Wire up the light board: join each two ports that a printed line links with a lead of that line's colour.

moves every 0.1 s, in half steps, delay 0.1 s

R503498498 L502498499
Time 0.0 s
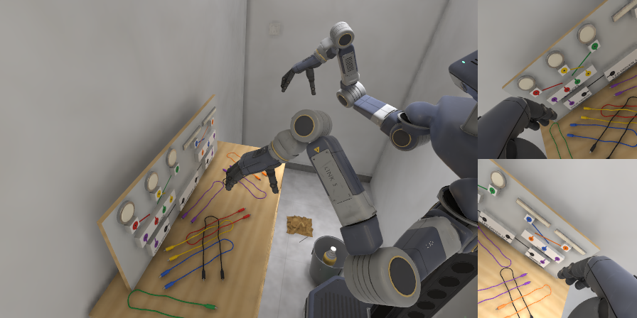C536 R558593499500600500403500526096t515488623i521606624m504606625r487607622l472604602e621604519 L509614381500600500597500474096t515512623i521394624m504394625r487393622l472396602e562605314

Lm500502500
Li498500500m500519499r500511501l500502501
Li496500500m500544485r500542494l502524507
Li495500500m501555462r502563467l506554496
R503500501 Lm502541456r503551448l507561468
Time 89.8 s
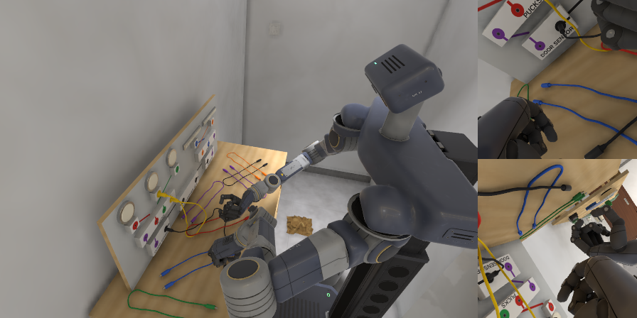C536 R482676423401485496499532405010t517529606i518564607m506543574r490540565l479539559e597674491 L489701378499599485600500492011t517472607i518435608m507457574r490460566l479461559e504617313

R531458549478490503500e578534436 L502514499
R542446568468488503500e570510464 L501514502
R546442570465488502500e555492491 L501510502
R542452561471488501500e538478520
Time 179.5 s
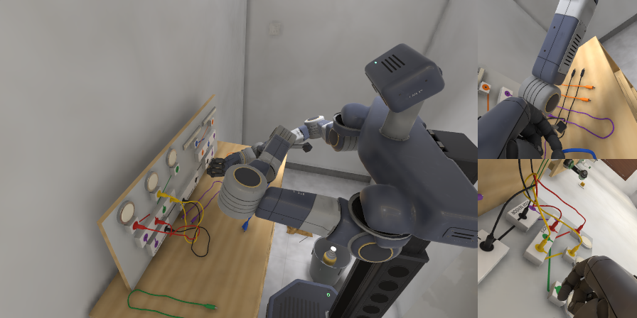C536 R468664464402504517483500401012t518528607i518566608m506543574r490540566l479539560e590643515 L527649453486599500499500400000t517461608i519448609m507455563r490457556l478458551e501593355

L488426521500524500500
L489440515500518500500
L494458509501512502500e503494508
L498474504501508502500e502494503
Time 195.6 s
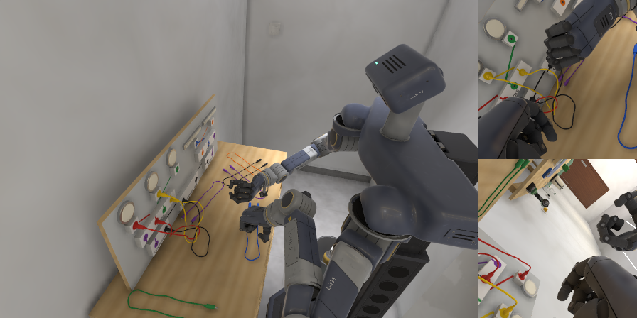C536 R492660424402482494507500400012t518528607i518566608m506543574r490540566l479539560e600663503 L512661379490599490577502437014t517475606i518434607m506457574r490460565l479461559e520614291

R509498489 L498444465499442498500i500504499m500500499e474440533
L494458467499442498500i500501500m500499500e478442532
L488480469499442498500t500498499i501503499r500500499l500500499e478460532
L479502470499442498500t500500501i500499500m500500501r500499500l501500500
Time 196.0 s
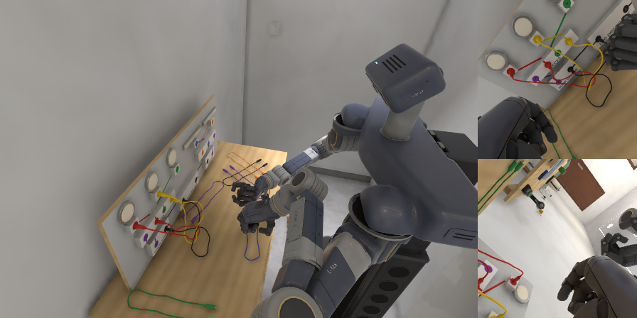C536 R493660422402481492508500400012t518528607i518566608m506543574r490540566l479539560e600663503 L511650371495599487597501475011t518472606i518436608m506457574r490460566l479461560e515603297

L472526471499442498500r500500501l501500500e486482525
L468544471499442498500t500501501r500500501e489474522
L465554474500444500500e489476527
L465558474500444500500e488480528
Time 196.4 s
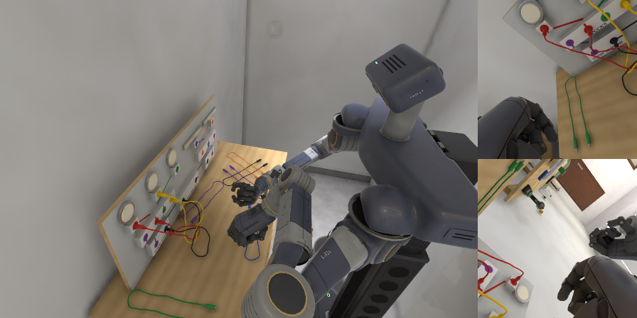C536 R493660422402481492508500400012t518528607i518566608m506543574r490540566l479539560e600663503 L504657364503599486598500519011t518472607i518435607m506457574r490460566l479461560e513598301

L463560472498442501500e485482530
L463560472500442500500e486478536
L462560473500442500500e484490533
L462558473501442502500e483518524
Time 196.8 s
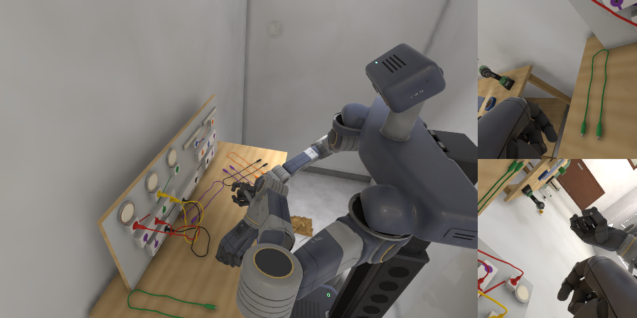C536 R493660422402481492508500400012t518528607i518566608m506543574r490540566l479539560e600663503 L496670359508599488581500559011t518472607i518435607m506457574r490460566l479461560e509595308

L465558474501442502500
L465560471500444500500
L466560472500448500500
L468562476498452501500
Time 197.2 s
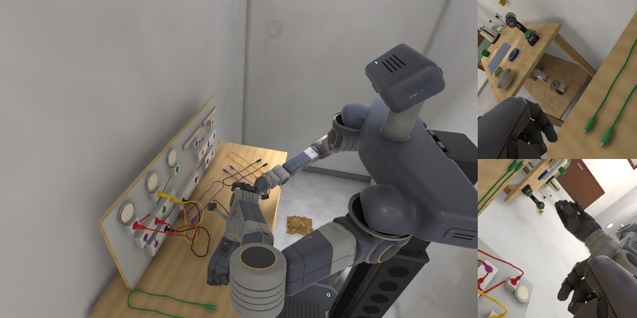C536 R493660422402481492508500400012t518528607i518566608m506543574r490540566l479539560e600663503 L489682354512599493553500585011t518472607i518435607m506457574r490460566l479461560e507603310

L475562481498460501500e489546515
L483562485501468502500e492540513
R503500501 L490554490501480502500
L497546495501490502500
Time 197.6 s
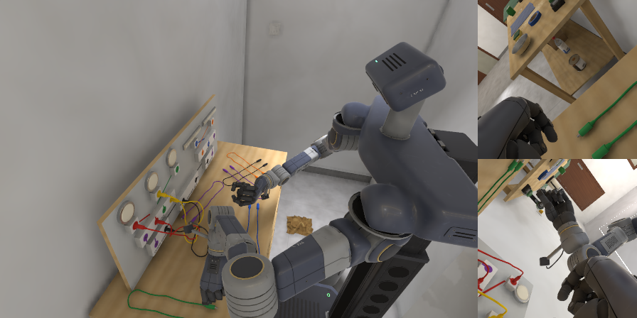C536 R493660422402481492508500400012t518528607i518566608m506543574r490540566l479539560e600663503 L483696349513599496524500597011t518472607i518435607m506457574r490460566l479461560e505613312

L499530498
L501520502500500500500
L503508501
L503502501
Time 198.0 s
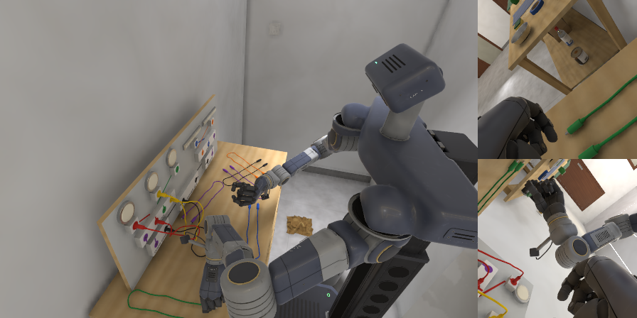C536 R493660422402481492508500400012t518528607i518566608m506543574r490540566l479539560e600663503 L482704349514599497520500598011t518472607i518435607m506457574r490460566l479461560e504619313

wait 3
L502498499
R504500502
hold
hold
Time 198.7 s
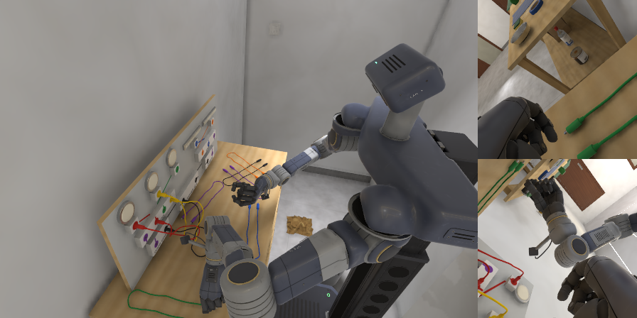C536 R493660422402481492508500400012t518528607i518566608m506543574r490540566l479539560e600663503 L482704349513599497520500598011t518472607i518435607m506457574r490460566l479461560e504619313

hold
L502506499
L502516499
L502528499
L503536498500498500500
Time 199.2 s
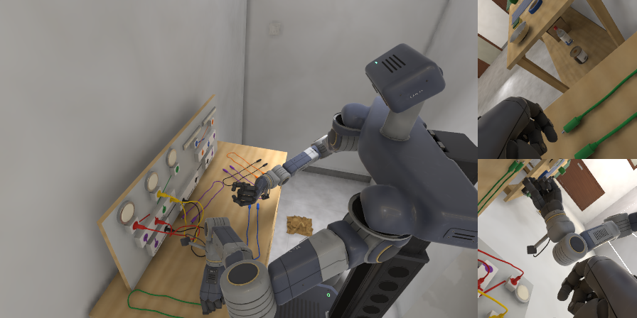C536 R493660422402481492508500400012t518528607i518566608m506543574r490540566l479539560e600663503 L482706349513599497520500598011t518472607i518435607m506457574r490460566l479461560e504620313

L504542499e498522511
L503542501e498520511
L502534499e500522510
L502526499t500495499i500504500e500516507
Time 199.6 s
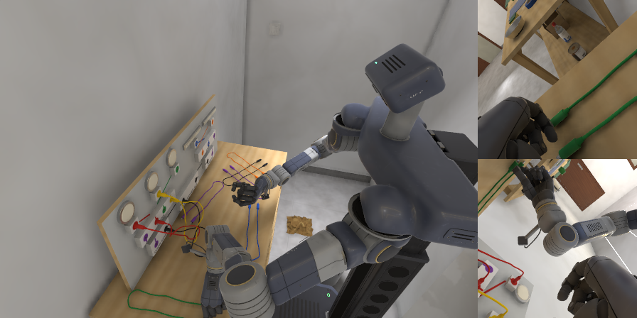C536 R493660422402481492508500400012t518528607i518566608m506543574r490540566l479539560e600663503 L482716348514599497519500598011t518472607i518435607m506457574r490460566l479461560e504626316

L503518501
L500510500t500495500i500505501
Li501505500
hold
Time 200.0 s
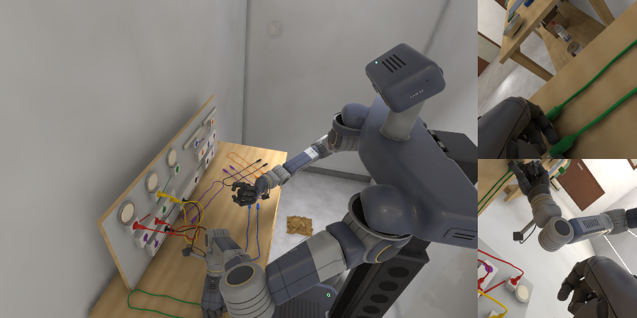C536 R493660422402481492508500400012t518528607i518566608m506543574r490540566l479539560e600663503 L482719348513599497519501598003t518467607i518440607m506457574r490460566l479461560e504627316

Lt500499500i501505501
Lt500501499i500501500r500500499
Lt501496497i501504498m500500498r500500497l500500498
L504502502t501492495i501507495m500500497
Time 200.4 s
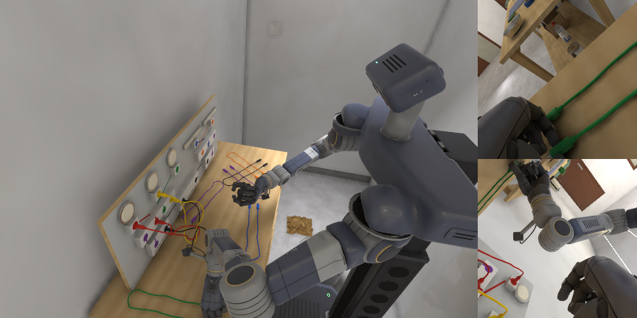C536 R493660422402481492508500400012t518528607i518566608m506543574r490540566l479539560e600663503 L482719348513599497519501598002t518467606i519442607m506457574r490460565l479461559e504627316

L504496502t501491495i501508495m500500497r500500497l500500497
L504486502t501491496i501509496m500500497r500500497
L502472503500504500500m500500497r500500497l501500498
L501464509501510502500m500500497r500500497l501499498
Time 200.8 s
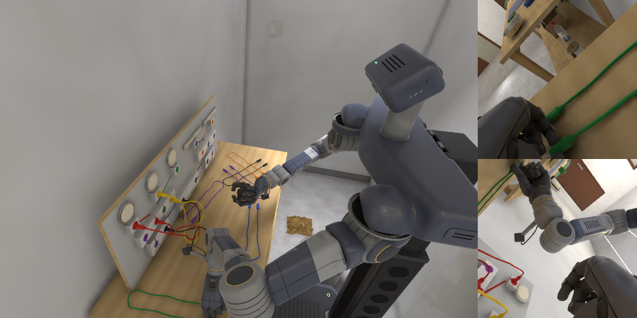C536 R493660422402481492508500400012t518528607i518566608m506543574r490540566l479539560e600663503 L482717349514599497519500598000t518465605i519443607m506457570r490460562l479461556e504627316

L503458518501518502500t501493497i502508496m500500497r500500497l501499498
L504456527500526500500t500496499i501505498m500500497l500500498
L502460538500538500500t500497499i501504498m500500497r500499497l500500498e490466517
L503466547501546502500m500500497l500500498e489464520
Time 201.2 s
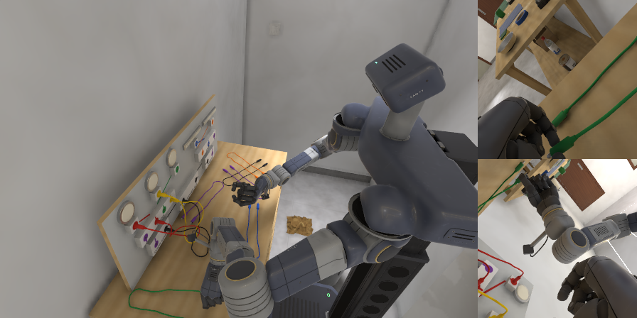C536 R493660422402481492508500400012t518528607i518566608m506543574r490540566l479539560e600663503 L482707355512599495539500592001t518465606i519443607m506457566r490460559l479460553e503619317

L505468553501552502500l500499498e490470524
R501500502 L504470555501554502500m500499498r499499499e490470524
R500504507500498500500 L504472555501556502500e493470525
R499508516e488474521 L504472555501556502500e494470519
